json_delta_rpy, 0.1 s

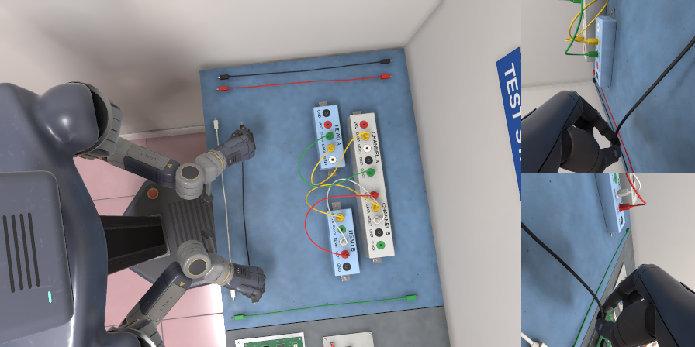R 284 -213 893, -4 -66 -75, 100 -6 0, 1, tips 15 36 124, 16 57 125, 7 45 63, -10 43 56, -22 42 51. L 352 212 891, 19 73 -66, -97 22 -3, 1, tips 15 -35 124, 16 -57 126, 7 -45 63, -10 -43 56, -22 -42 51. Base. Camera 349 -27 2012, 2 11 -99, 97 -23 0

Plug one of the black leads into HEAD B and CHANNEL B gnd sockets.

{"right": {"position": {"x": 11.8, "y": 0.3, "z": 10.9}, "rotation": {"roll": 3.8, "pitch": -0.3, "yaw": 1.5}, "grip": 0.00}, "left": {"position": {"x": 7.4, "y": -9.4, "z": 9.4}, "rotation": {"roll": -1.5, "pitch": -0.1, "yaw": -1.0}, "grip": 0.00}}
